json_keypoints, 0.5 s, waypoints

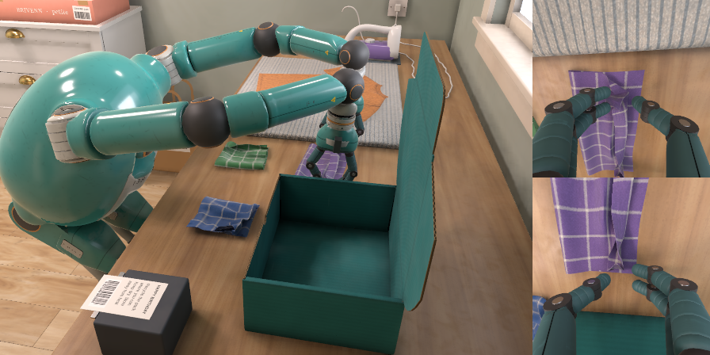R 652 -94 805, -8 0 -100, 99 9 -8, 27, tips 0 -22 145, 12 22 147, -12 22 146. L 655 118 805, -8 -1 -100, 99 -9 -8, 26, tips 0 22 145, 12 -21 146, -12 -21 146. Base. Camera 711 -1018 1382, -19 83 -53, 98 22 0
{"right": {"points": [661.1, -94.6, 924.4, 628.4, -96.4, 806.7, 674.9, -92.5, 803.0], "thumb": [0.0, -22.4, 145.2], "index": [11.5, 21.5, 146.5], "middle": [-11.5, 21.6, 146.4]}, "left": {"points": [663.9, 119.6, 924.5, 677.8, 116.3, 803.1, 631.6, 120.5, 806.7], "thumb": [0.0, 22.3, 145.3], "index": [11.5, -21.3, 146.4], "middle": [-11.5, -21.2, 146.4]}, "base": [0.0, 0.0, 0.000]}

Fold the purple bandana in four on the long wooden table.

{"right": {"points": [642.3, -98.6, 996.3, 609.8, -100.5, 878.5, 655.9, -96.6, 874.9], "thumb": [0.0, -22.1, 145.1], "index": [11.5, 21.5, 146.4], "middle": [-11.5, 21.8, 146.8]}, "left": {"points": [644.1, 123.8, 996.2, 657.9, 120.6, 874.8, 611.9, 124.8, 878.3], "thumb": [0.0, 22.1, 145.2], "index": [11.5, -21.4, 146.5], "middle": [-11.5, -21.2, 146.3]}, "base": [-0.1, 0.0, 0.000]}
